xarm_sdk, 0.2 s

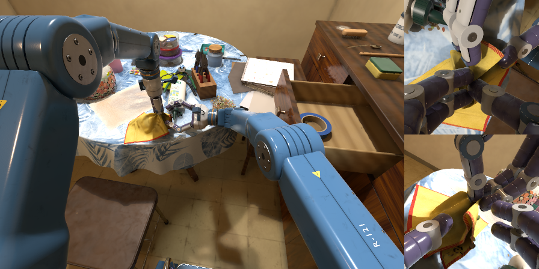R 657 209 839, 3 99 -11, 83 4 55, 37, tips 0 -27 146, 12 27 146, -12 27 146. L 657 249 858, 1 1 -100, -90 -44 -1, 0, tips 0 5 143, 12 -6 145, -12 -6 145. Head 9 47. Camera 154 12 1320, 66 10 -74, 15 -99 0
right.set_servo_cartesian([657.3, 209.4, 839.2, 100.9, -56.0, 169.3])
right.set_gripper_position(248)
right.move_thumb(0.0, -27.1, 145.5)
right.move_index(11.5, 26.9, 146.4)
right.move_middle(-11.5, 26.9, 146.4)
left.set_servo_cartesian([657.1, 249.4, 858.1, -179.4, 0.1, -64.1])
left.set_gripper_position(0)
left.move_thumb(0.0, 5.0, 142.8)
left.move_index(11.5, -5.6, 145.1)
left.move_middle(-11.5, -5.5, 145.1)
head.move(8.6, 47.0)

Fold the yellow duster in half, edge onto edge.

right.set_servo_cartesian([657.3, 209.5, 839.3, 101.0, -55.9, 169.3])
right.set_gripper_position(183)
right.move_thumb(0.0, -22.0, 145.3)
right.move_index(11.5, 22.5, 146.4)
right.move_middle(-11.5, 22.5, 146.4)
left.set_servo_cartesian([657.2, 249.4, 858.1, -179.4, 0.1, -64.1])
left.move_thumb(0.0, -3.8, 138.5)
left.move_index(11.5, 1.6, 142.1)
left.move_middle(-11.5, 1.7, 141.7)
head.move(8.5, 47.0)
